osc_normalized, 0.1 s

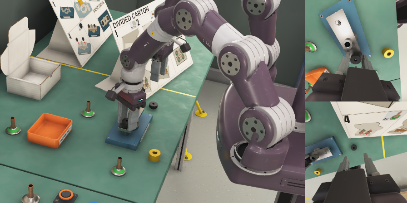R 355 -295 130, -1 0 -100, -29 -96 0, 46. L 417 -74 65, -1 1 -100, -75 66 1, 39. Base. Camera 276 1213 948, 5 -85 -52, -98 -13 12

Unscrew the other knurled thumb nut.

[0.000, 0.000, 0.000, 0.000, 0.000, 0.000, 0.01, 0.000, 0.000, 0.000, 0.000, -0.005, -0.005, 0.17, 0.000, 0.000, 0.000]
